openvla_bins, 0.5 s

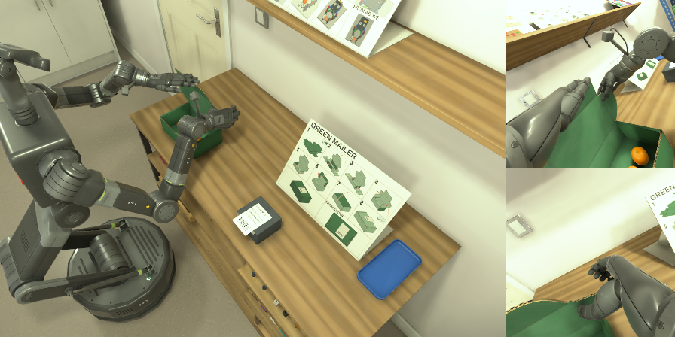R -119 -232 1365, -7 -37 93, 100 -6 5, 64, tips 14 7 124, 21 85 125, 4 86 125, -12 86 122, -28 88 109. L -286 -271 1363, 57 58 58, -82 35 45, 29, tips 55 -104 75, 26 -143 97, 4 -154 102, -18 -145 97, -38 -126 82. Base. Camera 1932, 0 -63 -78

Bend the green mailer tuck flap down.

128 128 128 128 128 128 159 129 128 128 128 128 128 128 128 128 128 128 128 128 128 128 128 129 128 128 128 128 79 128 128 128 128 128 128 128 127 127 128 128 128 126 127 125 128 128 128
